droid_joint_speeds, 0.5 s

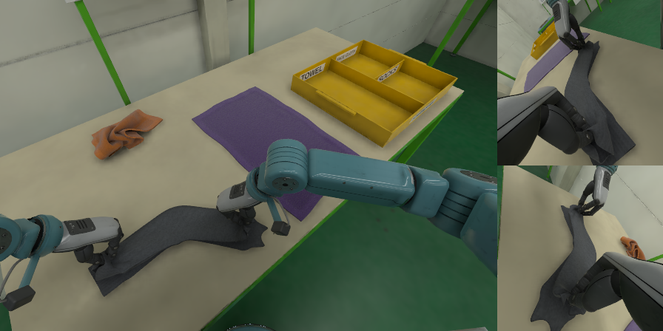R joints 59 27 -76 111 54 -67 5, 382 -9 44, -4 -13 -99, 29 95 -13, 0, tips 14 35 125, 17 49 125, 5 47 126. L joints -5 37 3 131 54 -86 -25, 332 266 44, -9 10 -99, -64 76 13, 0, tips 15 -29 123, 19 -43 123, 4 -43 123. Torso joints 306. Base. Head -5 52. Camera 144 -6 554, 62 -5 -79, -8 -100 0

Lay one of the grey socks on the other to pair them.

[-0.04, 0.02, -0.03, 0.02, -0.04, 0.00, 0.01, 0.73, -0.003, -0.077, 0.013, 0.002, 0.073, 0.014, 0.000, 0.067, 0.008, -0.09, 0.00, 0.00, 0.01, -0.04, 0.05, -0.02, 0.66, -0.003, 0.052, 0.008, 0.004, -0.078, 0.014, -0.003, -0.064, 0.008, 0.000, 0.000, 0.000, 0.000, 0.00, 0.00]
